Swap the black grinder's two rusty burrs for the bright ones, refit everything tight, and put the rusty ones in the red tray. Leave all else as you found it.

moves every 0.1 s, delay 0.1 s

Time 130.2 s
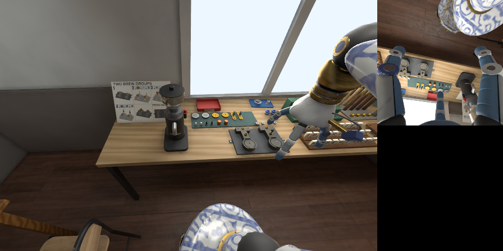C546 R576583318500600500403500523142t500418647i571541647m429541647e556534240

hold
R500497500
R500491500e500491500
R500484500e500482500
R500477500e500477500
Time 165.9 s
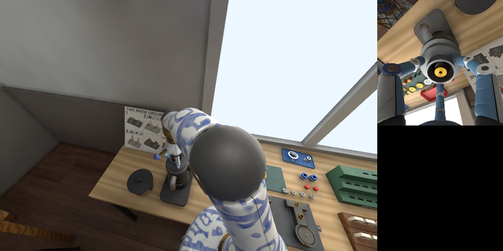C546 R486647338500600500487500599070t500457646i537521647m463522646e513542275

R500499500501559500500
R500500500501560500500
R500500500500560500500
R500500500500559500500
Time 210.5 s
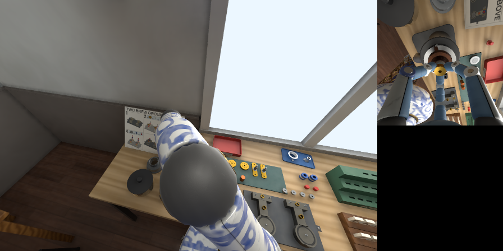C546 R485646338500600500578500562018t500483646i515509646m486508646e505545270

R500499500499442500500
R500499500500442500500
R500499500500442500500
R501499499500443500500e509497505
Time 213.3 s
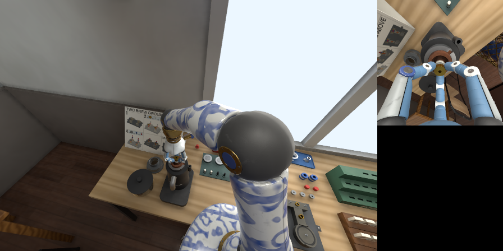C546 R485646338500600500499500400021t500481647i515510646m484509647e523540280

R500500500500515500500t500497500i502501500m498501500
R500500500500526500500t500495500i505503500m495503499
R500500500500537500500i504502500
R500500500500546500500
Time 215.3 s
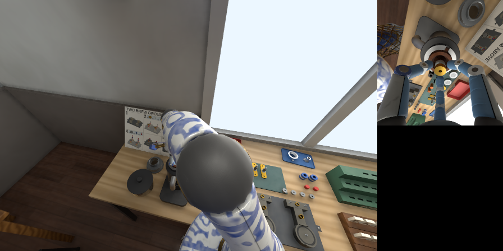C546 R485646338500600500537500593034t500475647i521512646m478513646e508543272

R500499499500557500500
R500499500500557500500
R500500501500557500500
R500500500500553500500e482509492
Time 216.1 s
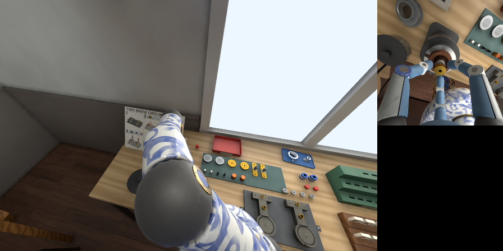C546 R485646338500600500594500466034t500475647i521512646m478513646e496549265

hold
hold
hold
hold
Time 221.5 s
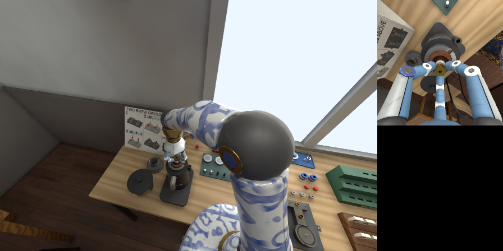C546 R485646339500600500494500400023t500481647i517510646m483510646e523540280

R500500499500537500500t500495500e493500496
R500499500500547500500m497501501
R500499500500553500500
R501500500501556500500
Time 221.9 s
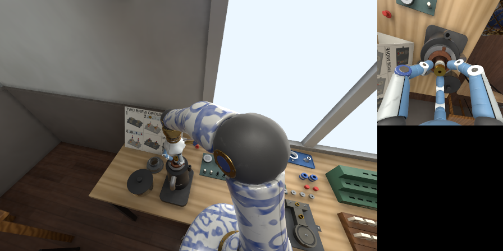C546 R485646338500600500446500416034t500475647i521513646m478513646e521541279

R500500500501557500500
R500500500500557501500e491501495
R500500500500557501500
R500500500500557500500
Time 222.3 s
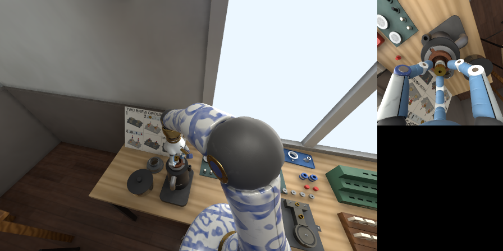C546 R485646338500600500401500484034t500475647i522513646m478512647e518541277

R500499500500557500500
R500499500500557500500
R500500500500557500500e490503494
R500500500501557500500
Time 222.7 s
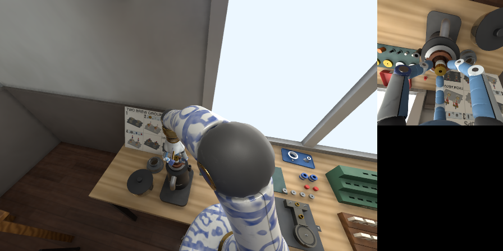C546 R485646338500600500422500563034t500475647i522513646m478512647e515541275

R500500500501557500500
R501500500500558500500
R501500500500557500500e487503494
R500500500500557500500
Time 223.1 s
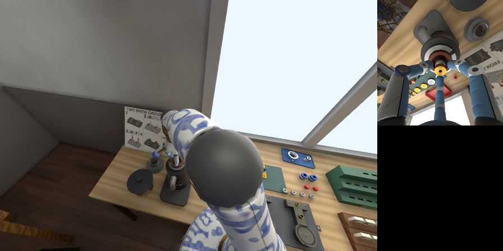C546 R485646339500600500496500600034t500475647i522513646m478512647e511542273

R499500499501557500500
R500500500501557500500
R500499500501557500500e485507491
R500500500500557500500
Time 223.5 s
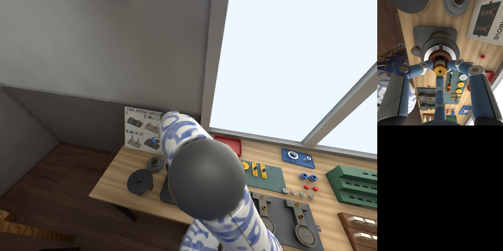C546 R485646338500600500572500569034t500475647i522513646m478512647e506544270

R500500500500557500500
R501500500501554500500
R500500500501547500500e484508492
R500499499500537500500
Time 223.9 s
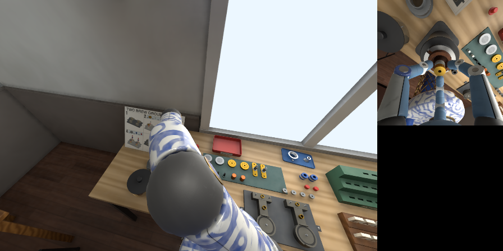C546 R485646338500600500600500494034t500475647i522513646m478512647e499547267

R500499500500527500500
R500500500500516500500
R500500500500507500500
hold
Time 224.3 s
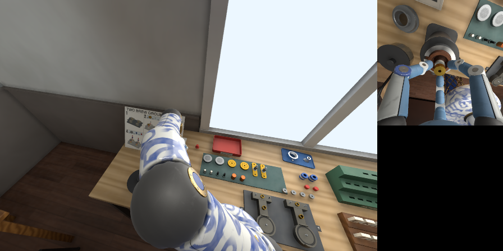C546 R485646338500600500588500453034t500475647i522513646m478512647e495550265

hold
Rt500503500i498499500m503499500
Rt500505500i496497500m505498500
Rt500505500m505498500
Rt500505500i496497500m505497500
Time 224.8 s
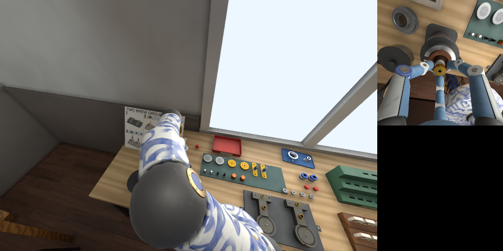C546 R485646338500600500588500452030t500478647i520512646m480511647e495550265

Rt500505500i496498500m505497500
Rt500501500i496498500m505497500
Rt500499499i496498500m501500499
Rt500507497i494496497m508495496
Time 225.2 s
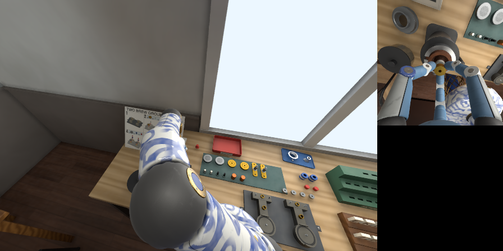C546 R485646338500600500588500452022t500480647i516509647m484509648e495550265

Rt500513495i487493493m514491492
Rt500515494i485491491m518490490
R500500500500499500500t500511495i488493493m514492492
R501500500500491500500t500511495
R501500500500481500500
R501500500500469500500
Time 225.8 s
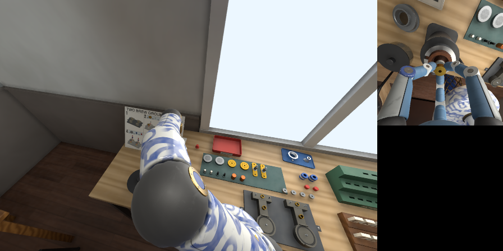C546 R485646338500600500592500460019t500483646i515509646m485508647e495550265

R501500500500458500500
R501500500500449500500t500512495i487492493m515491492e515492506
R501500500500445500500t500513494i485491492m516490491
R500500500500443500500t500515493i484490490m518489489
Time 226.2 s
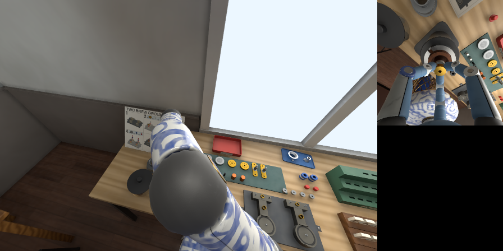C546 R485646338500600500597500524019t500482647i515509646m485508647e501546267

R500500500499442500500i483489489m519489488
R500500500499442500500
R500500500500442500500m519489489e511496506
R501500500500442500500
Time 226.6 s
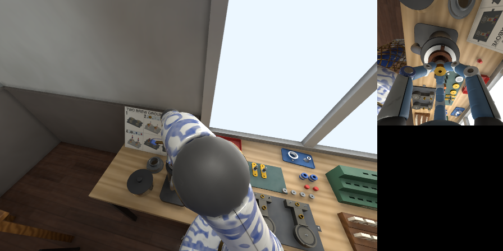C546 R485646338500600500546500589018t500483646i515508646m486508646e508543271

R500500500500443500500
R500500500500442500500
R501500500500442500500
R500500500500442499500e507499505
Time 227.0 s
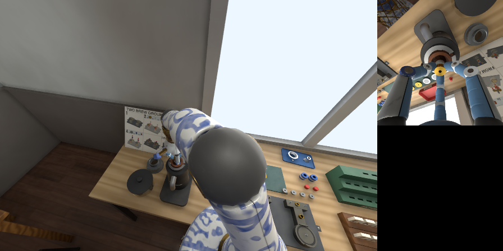C546 R485646338500600500463500593018t500483646i515509646m486509646e513542274

R500500500499442499500
R500500500499442500500
R501500500500443500500
R501500499500443500500
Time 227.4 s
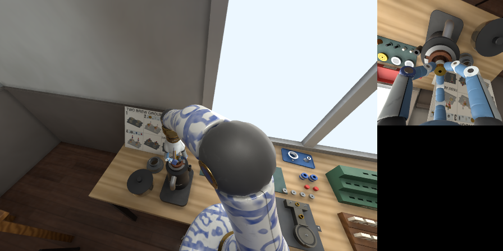C546 R485646338500600500406500533018t500483646i515509646m486509646e516541276

R501500500500442500500e505499504
R501500500499442500500
R500500500500442499500
R501500500500442499500
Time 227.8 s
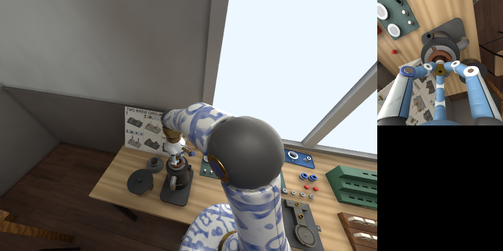C546 R485646339500600500413500451018t500483646i515509646m486509647e519541278

R501499500499443500500
R501499500499450500500
R501499500500458500500
R501498499500468500500
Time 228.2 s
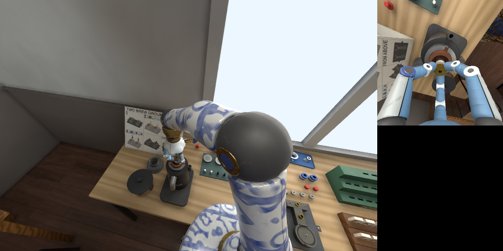C546 R485646338500600500473500404018t500483646i515508646m486509647e523540280

R501498500500478500500
R501499500500488500500m518487489
hold
hold
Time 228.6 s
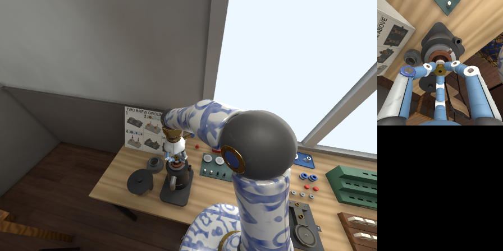C546 R485645338500600500501500400018t500483646i515508646m486509647e524540280

R500495500
R501490500
R506491498500502500500
R513496496500504500500t500511495i489493494m513491493
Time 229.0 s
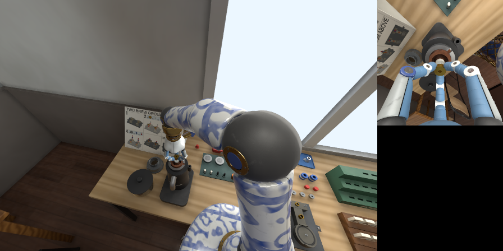C546 R486643338500600500501500400018t500483646i515508646m485508647e525540280

R526504493500508500500e508495489
R538511491500512500500
R544517489500516500500
R546522488500518500500i487492493m514490491
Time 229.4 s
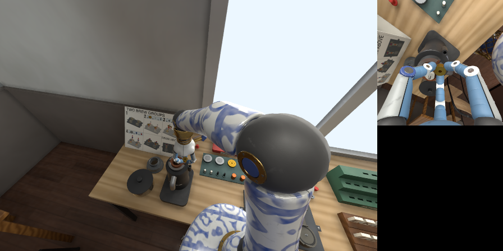C546 R498645335500600500487500401019t500483647i515509646m485509647e529538276

R544528488500520499500t500513494i485491492m516489490
R542531489500522499500t500515493i484490491m517488489
R538535490499523500500t500515492i483490490m518488489
R535539491500523500500
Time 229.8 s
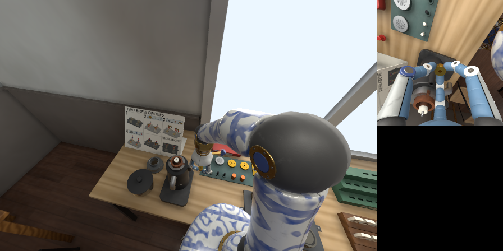C546 R517658331500600500457500410018t500483647i515508646m486508646e533537275

R529544493500523499500
R522547494500522499500e489517535
R513550497500521500500e488523541
R506552498501520500500
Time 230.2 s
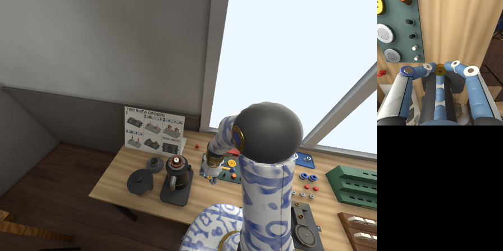C546 R528677328500600499430500429018t500483646i515509646m486509646e531542287

R502552499501519500500
R501551500501517500500
R500544500500512500500
R499535500500507500500
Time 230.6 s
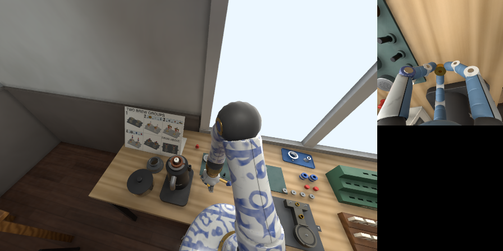C546 R529700327500600500413500450018t500483646i515509646m486509646e529556307

R499522500
R500512500501501500500
R500505500t500513494i485491492m515489491
Rt500511495i487492493m513489492
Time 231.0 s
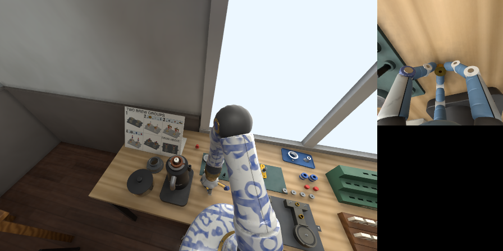C546 R529708327501600500411500454018t500483646i515509646m486509646e530565316

Rt500513494i485491492m515488491
Rt500514494i483490491m517487490
Rt500511495i487492493m514490492
Rt500504498i495497498m505497498
R500501500t500499500i501500500m499500500
R500500500t500499500i501501500m499501500
R500498500t500498500i502501500m498501500
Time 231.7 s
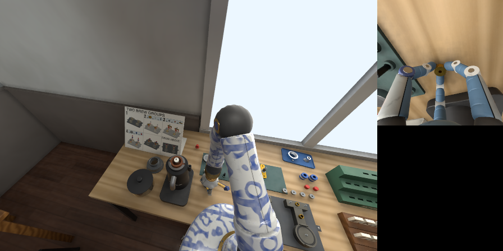C546 R529708327501600500411501454021t500481646i517509646m485509647e530565316

R500488500t500498500m498501500
R499475500500499501500t500495500i505503500m494503500
R498461500500495500500t500494500i506504500m493504500
R498452501500491500500t500495500i504503500
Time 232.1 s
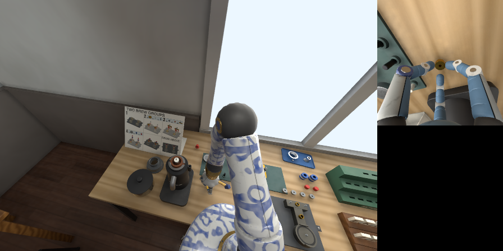C546 R529701327500600500412500453029t500477647i520511646m481511647e530560312

R495446501499489500500t500497500e492464452
R493445501499487500500i501501500
R488445503500485500500
R485446504500484499500
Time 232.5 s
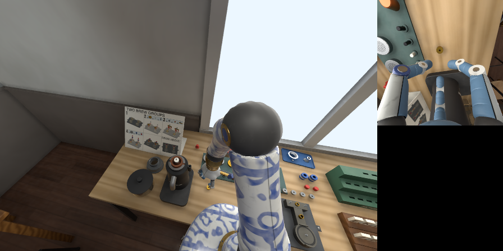C546 R526678328500600500421500438038t500473647i523513646m477514647e528545292

R480448505499484499500
R476450507499484500500
R470454508499483500500
R465457509500483500500
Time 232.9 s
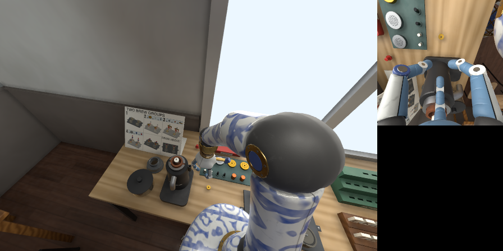C546 R517657330500600500438500422038t500473647i523514646m476514647e532537275

R459463511500484500500
R455469512499485500500
R452479513499486500500
R452488513500488500500e478508512
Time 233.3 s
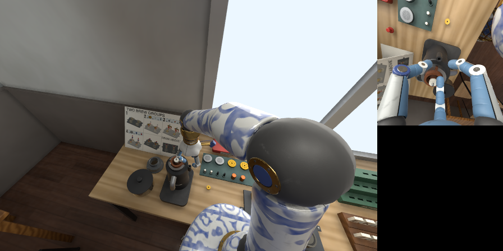C546 R499642335500600500458500409038t500473647i523514646m476514647e531536272

R463499510500492500500
R476506506500495500500
R489505503
R497502501501499501500
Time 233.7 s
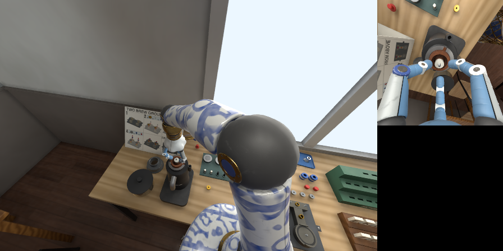C546 R486642338501600499468500405038t500473647i523514646m476514647e523539277

hold
hold
R500507500
R499515499
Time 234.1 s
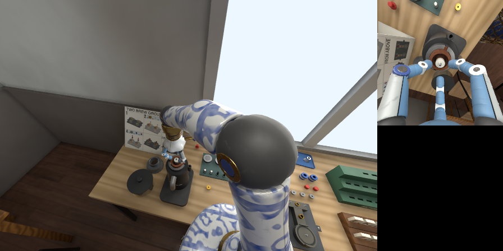C546 R485642338500600500468500405038t500473647i523514646m476514647e522540277

R500519499
R500517500
R500509500
R500503499
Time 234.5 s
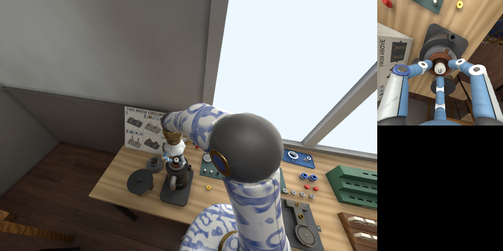C546 R485649338500600500468500405038t500473647i523514646m476514647e520541280

hold
hold
Rt500503500i499499501m502498500
Rt500505500i497498501m504497500
Ri496498500m504497500
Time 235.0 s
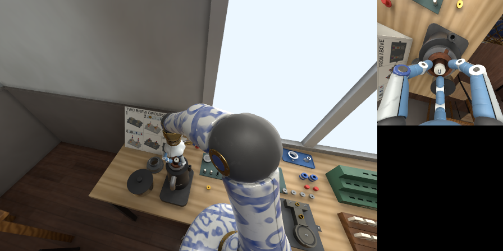C546 R485650338500600500468500405036t500475647i523513647m477513647e520541280

Rt500505500i495497500m505498500
Rt500505500i495497500m505498500
Rt500505500i495497500m505498500
Rt500505500i495497500m505497500
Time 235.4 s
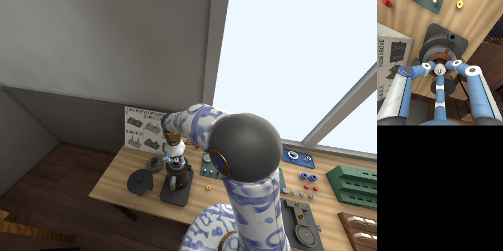C546 R485650338500600500468500405024t500481647i518510647m483510647e520541280

Rt500499500i495497500m500499500
Rt500503498i497498498m503498498
Rt500507497i493496496m508495496
Rt500509496i492495495m511494495
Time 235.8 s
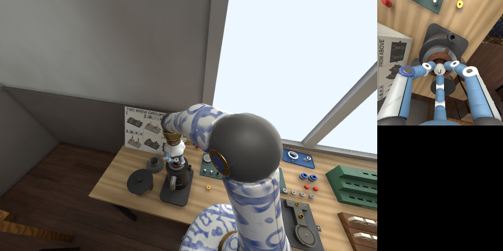C546 R485650338500600500468500405021t500481647i515509647m483509647e520541280

Rt500508497
hold
Rm509495496
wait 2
R500494500
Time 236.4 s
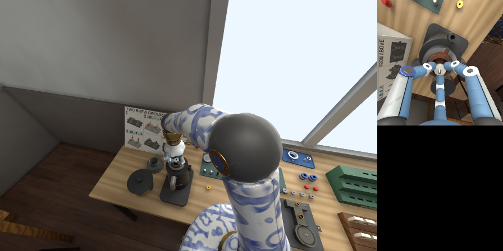C546 R485650338500600500468500405019t500482647i515508646m485509647e520541280

R501488500
R501483501
R502482504499501500500
R508491513499502500500
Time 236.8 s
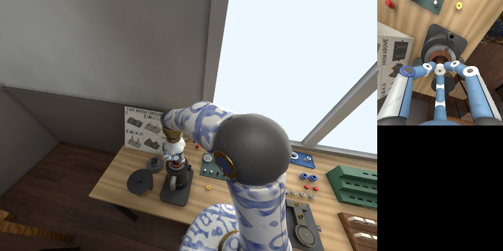C546 R485644339500600500468500405019t500482647i515508646m485509647e522540279

R515503523500503500500
R521516533500505500500
R524524538500507500500e492516528
R524531538500508500500t500508497i491495496m509493495e491519531
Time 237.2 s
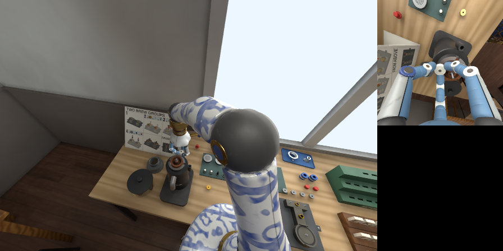C546 R492647350500600499462499407019t500482647i515508646m485509647e521542284

R523535536501508500500t500509496i490494495m511492494
R522538533501509500500t500510495i489494494m512492493
R520540531501509500500i489493494
R517543528501509500500
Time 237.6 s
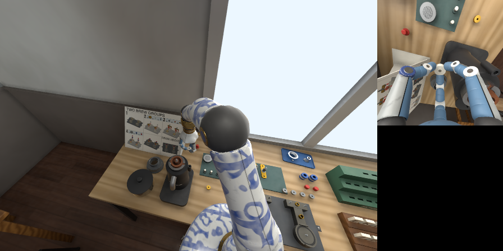C546 R502663364500600499451499413019t500483646i515509646m484509646e519552298

R515546525501509500500t500510496
R513549521501509500500e495533529
R511551518501509500500e495535526
R508552513501508500500e497536524
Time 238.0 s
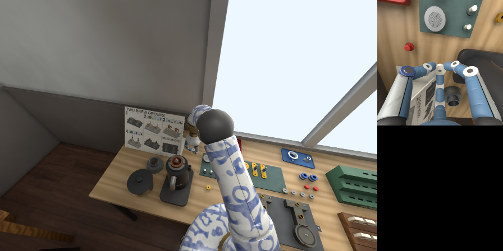C546 R508683375500600499440499420019t500483646i515509646m485509646e517566312

R506552509501507500500e498535521
R503546505502505500500e497531517
R501537502501503500500e498525512
R500524500501502500500e499517508
